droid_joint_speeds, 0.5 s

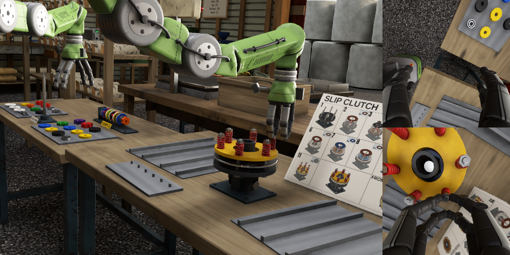R joints 22 35 20 49 133 131 104, 606 -407 989, 0 0 -100, 99 13 0, 10, tips 18 -13 146, 18 12 146, -18 5 145, -18 -4 144. L joints 22 37 37 27 135 127 -62, 622 415 1036, 1 0 -100, 100 9 1, 126, tips 19 74 147, 18 -74 147, -18 -74 146, -18 74 147. Torso joints 820. Base. Camera -482 -799 1250, 83 52 -22, 54 -84 6

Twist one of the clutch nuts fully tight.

[0.00, -0.01, -0.02, 0.06, -0.05, 0.06, 0.40, 1.00, 0.000, 0.000, 0.000, -0.002, -0.001, 0.001, 0.000, 0.000, 0.000, 0.000, 0.000, 0.000, 0.00, 0.00, -0.01, 0.00, 0.00, 0.00, 0.00, 0.00, 0.000, 0.000, 0.000, 0.000, 0.000, 0.000, 0.000, 0.000, 0.000, 0.000, 0.000, 0.000, 0.000, 0.000, 0.000, 0.000]
